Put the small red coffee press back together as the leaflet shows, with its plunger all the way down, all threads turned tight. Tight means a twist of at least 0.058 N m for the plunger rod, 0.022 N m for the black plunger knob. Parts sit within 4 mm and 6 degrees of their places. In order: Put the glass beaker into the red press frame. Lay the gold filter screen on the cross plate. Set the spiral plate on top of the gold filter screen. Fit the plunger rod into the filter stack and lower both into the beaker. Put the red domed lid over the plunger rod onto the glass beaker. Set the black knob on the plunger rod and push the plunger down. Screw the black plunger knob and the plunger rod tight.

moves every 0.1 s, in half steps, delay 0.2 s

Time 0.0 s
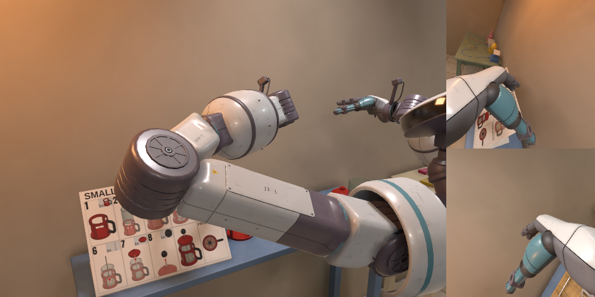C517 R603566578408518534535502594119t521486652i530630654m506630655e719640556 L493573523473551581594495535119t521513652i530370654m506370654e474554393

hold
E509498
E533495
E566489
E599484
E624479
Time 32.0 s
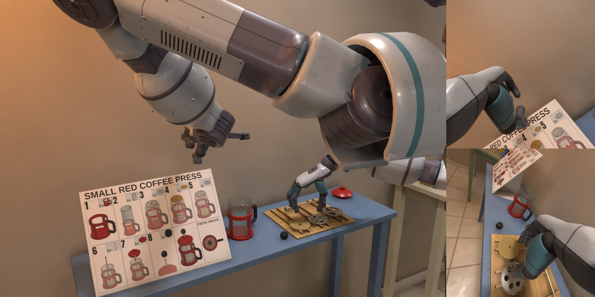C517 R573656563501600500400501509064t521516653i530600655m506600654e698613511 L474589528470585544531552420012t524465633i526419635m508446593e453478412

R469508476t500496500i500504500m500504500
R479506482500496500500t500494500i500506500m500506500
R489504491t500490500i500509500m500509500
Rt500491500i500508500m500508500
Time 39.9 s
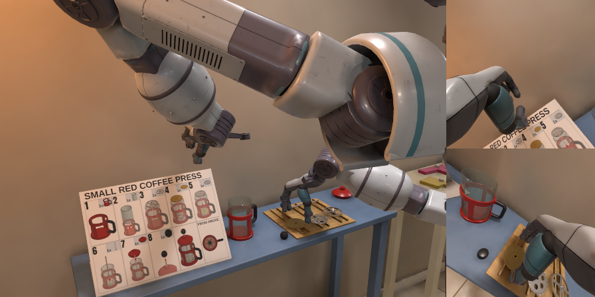C517 R563658561499600500451500587090t521503653i530614655m505613654e679634491 L474589528470585544531552420012t524465633i526419635m508446593e453478412

R497504501501538498500t500499500m500501500
R497504501501536498500e461512485
R500504500501536498500
R499504502501536498500i500500501
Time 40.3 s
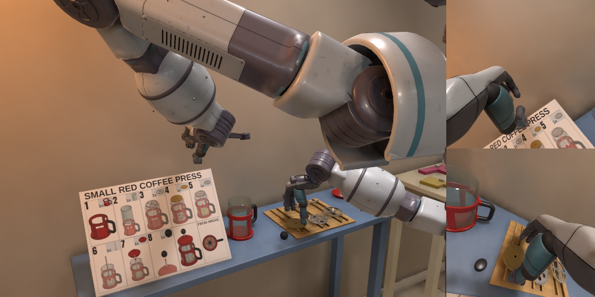C517 R563659561499600500477500597091t521503653i530614654m505614654e670637487 L474589528470585544531552420012t524465633i526419635m508446593e453478412

R497504501501536498500
R497504501501536498500
R497504501501536498500i500499500
R499506502501536498500
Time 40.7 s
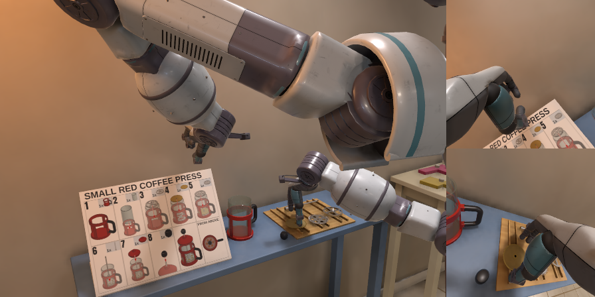C517 R563660561499600500504500600090t521503653i530614655m505614654e661639483 L474589528470585544531552420012t524465633i526419635m508446593e453478412

R499504502501536498500e456500492
R499504502498536499500
R497508503498534499500m500499500
R497522501501530498500t500504500i500498500m500498500
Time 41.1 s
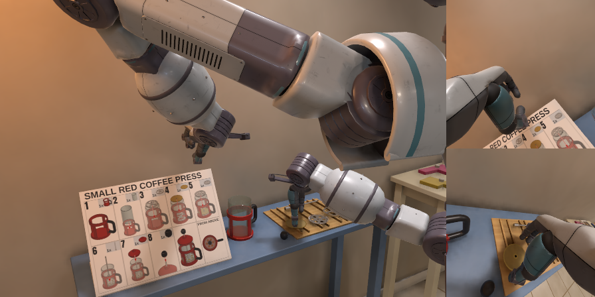C517 R563660562499600500530500595090t521503653i530613655m505614654e652640480 L474589528470585544531552420012t524465633i526419635m508446593e453478412

R498530499501522498500t500499500i500501500m500499500
R500534500t500499500i500501500
R502528501i500501500
hold
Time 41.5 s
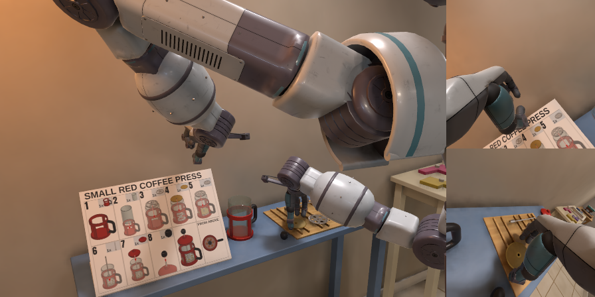C517 R563666562500600500545500589089t521503654i530613655m506612654e645640478 L474589528470585544531552420012t524465633i526419635m508446593e453478412

R500504500
R500504500500500500500
Rm500501501
Rt500501500i500498500m500497501
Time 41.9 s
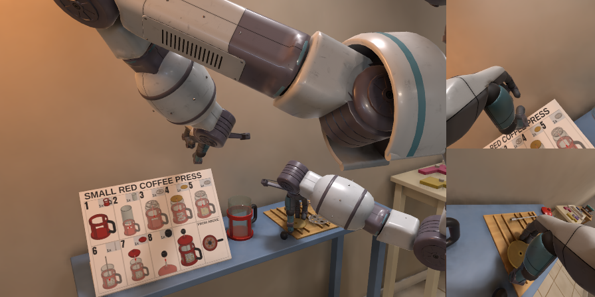C517 R563668562500600500545500589089t521503654i530613655m506612654e646641477 L475589528470585544531552420012t524465633i526419635m508446593e453478412

R500502500t500505500i500494500m500494501
Rt500508500i500491500m500490500
Rt500511500i500490500m500488500
Rt500510500i500496500m500495500
Rt500503500i500495500m500496500
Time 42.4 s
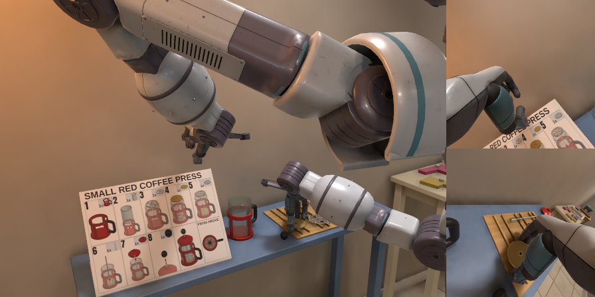C517 R563668562500600501545499589078t521508653i530606655m506607654e646641477 L475589528470585544531552420012t524465633i526419635m508446593e453479413

Rt500499500i500499500m500499500
Rt501503500i500496500m500497500
Rt501508500i500494500m500496500
Rt501510500
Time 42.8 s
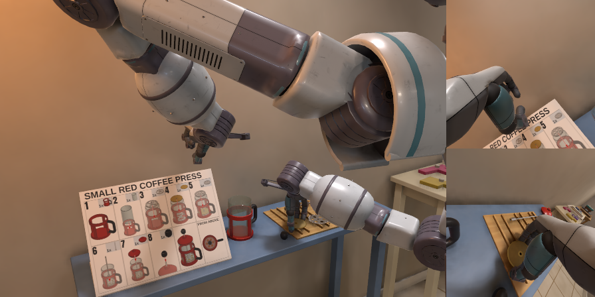C517 R563668562500600500545500589074t521509653i530603655m506603654e646641477 L474589528470585544531552420012t524465633i526419635m508446593e453478412

Rt500510500i500493500m500495500
R498506499m500495499
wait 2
R500494500
R500476500e500496511
R503450503e500492520
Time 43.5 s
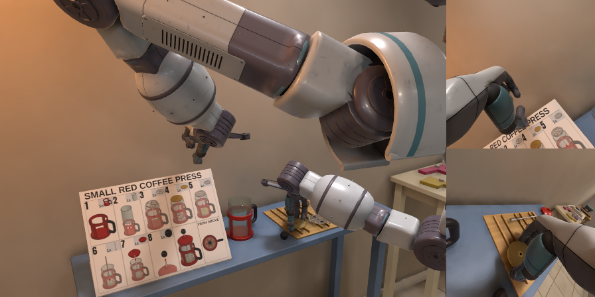C517 R563667562500600500545500589071t521511654i530602655m505602654e646641477 L475589528470585544531552420012t524465633i526419635m508446593e453479413

R512434507e503490523
R542448520500496500500e528494521
R572470535500492500500e559498521
R592490545498490499500e575498517
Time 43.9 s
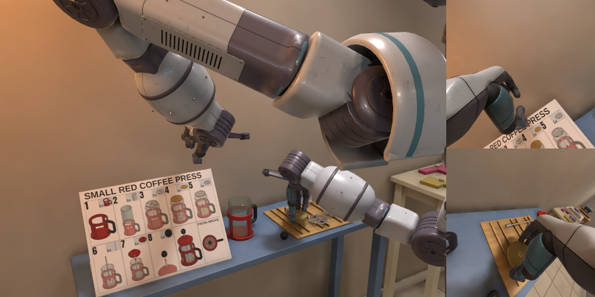C517 R567656564500600501544499590071t521510654i530602655m505602654e648639481 L474589528470585544531552420012t524465633i526419635m508446593e453478412

R596496550500490500500e580498512
R594498549500490500500e582496511
R592502544500490500500e582494507
R587506541500492500500e575492503
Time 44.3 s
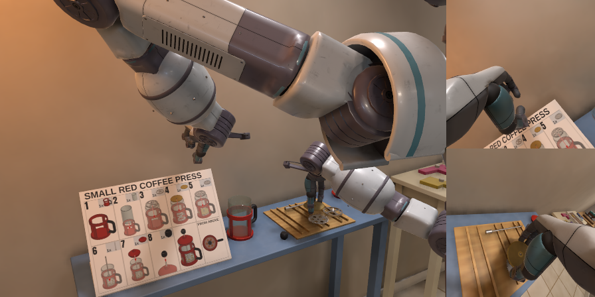C517 R586655574500600500537500593071t521510654i530602655m505602654e665639484 L475589528470585544531552420012t524465633i526419635m508446593e453479412

R578512537502494501500e565492500
R551526524500496500500
R521532511
R501522503
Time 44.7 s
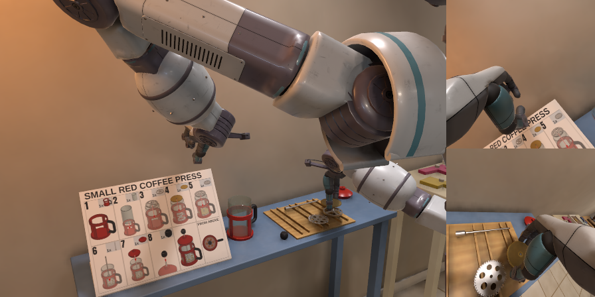C517 R602658581500600500533500594071t521510654i530602655m505602654e678637484 L475589528470585544531552420012t524465633i526419635m508446593e452479412

hold
hold
hold
R503506503
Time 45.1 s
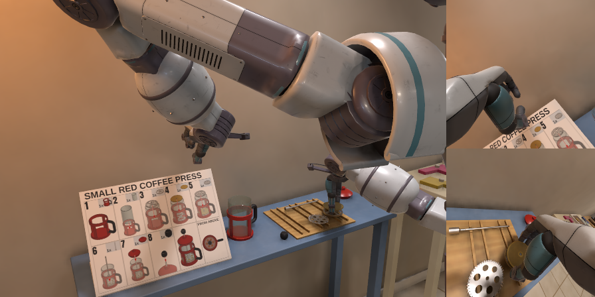C517 R602660582500600500533500595071t521510654i530602655m505602654e678638484 L474589528470585544531552420012t524465633i526419635m508446593e453478412

R503510508
R503512508
R501508503
R500506500
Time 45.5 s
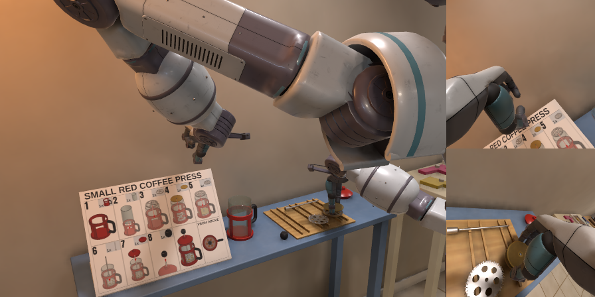C517 R603662583500600500533500595071t521510654i530602655m505602654e678638484 L475589528470585544531552420012t524465633i526419635m508446593e453478412

R501504498
R500506500
R500508500
hold
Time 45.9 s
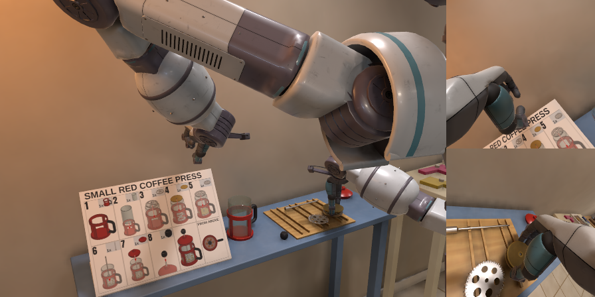C517 R603663583500600500533500595071t521510654i530602655m505602654e679638483 L474589528470585544531552420012t524465633i526419635m508446593e453478412

hold
hold
R500496500
R500492500
R500492500
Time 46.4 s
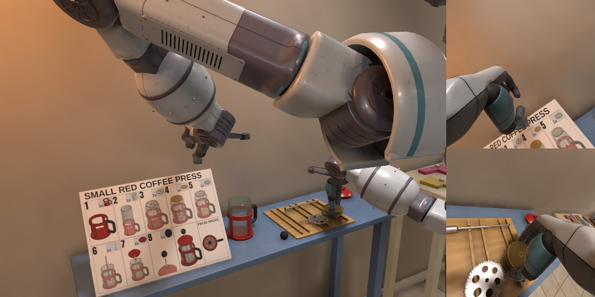C517 R603663583500600500533500595071t521510654i530602655m505602654e678638483 L474589528470585544531552420012t524465633i526419635m508446593e453478412

hold
hold
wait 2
R499500502
R499502502
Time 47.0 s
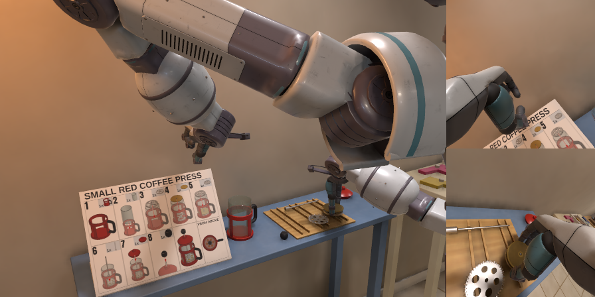C517 R603662583500600500533500595071t521510654i530602655m505602654e678638483 L474589528470585544531552420012t524465633i526419635m508446593e453478412

R500504500
R500508500
R500508500
hold
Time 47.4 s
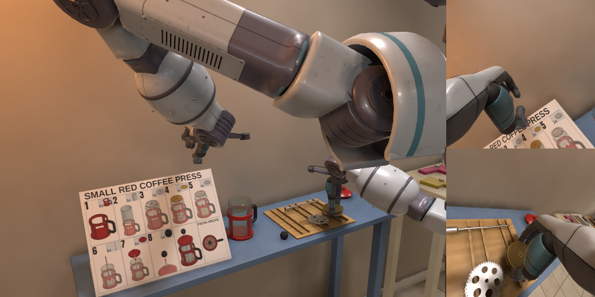C517 R603663583500600500533500595071t521510654i530601655m505602654e678638483 L474589528470585544531552420012t524465633i526419635m508446593e453478412

hold
R500496500500498500500
R500492500
hold
R500496500
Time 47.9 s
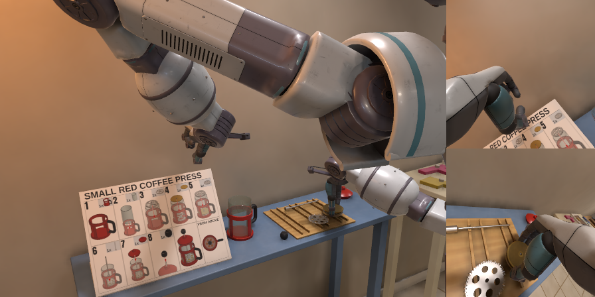C517 R603663583500600500532500595071t521510654i530601655m505602654e679638483 L474589528470585544531552420012t524465633i526419635m508446593e453478412

hold
hold
hold
hold
R501500503
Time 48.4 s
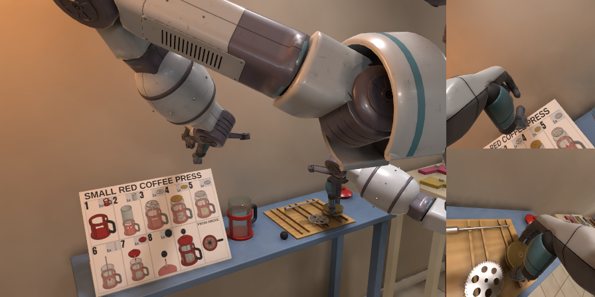C517 R603662583500600500532500595071t521510654i530601655m505602654e679638483 L474589528470585544531552420012t524465633i526419635m508446593e453478412

R501502503
R500504500
R501508498
R500508500
hold
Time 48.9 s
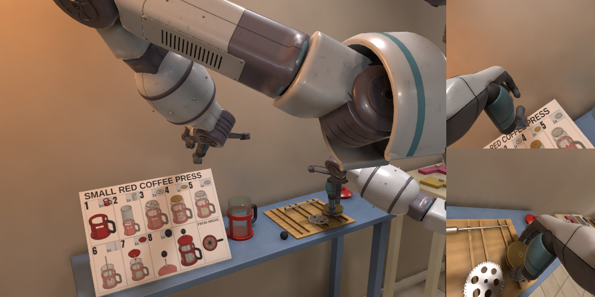C517 R603663583500600500532500595071t521510654i530601655m505602654e679638483 L474589528470585544531552420012t524465633i526419635m508446593e453478412

R500502500
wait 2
R500496500
R500492500
R500492500t500510499i499494499m501496500
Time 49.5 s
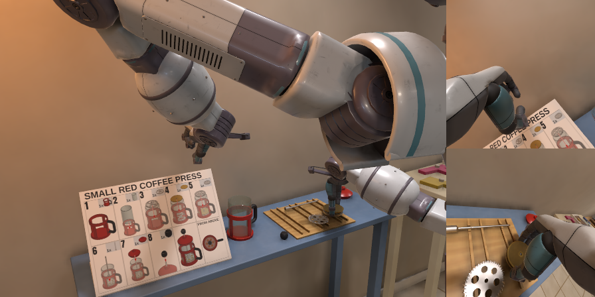C517 R603663583500600500532500595071t521510654i530601655m505602654e679638483 L474589528470585544531552420012t524465633i526419635m508446593e453479413

hold
hold
hold
R499500502
